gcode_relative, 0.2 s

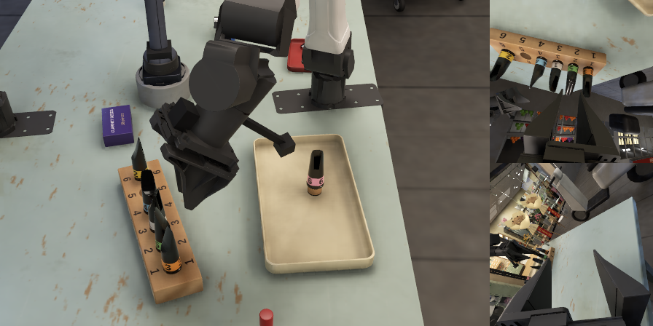R 278 -365 122, 85 47 -25, 24 -76 -61, 75. L 398 39 117, 15 -65 -75, 97 23 0, 29. Camera 972 61 681, -74 7 -67, 11 99 -2

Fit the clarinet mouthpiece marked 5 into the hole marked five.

T2 G91 G1 X2.8 Y-8.3 Z-8.0 A-0.1 B-0.2 C0.2 S29.3
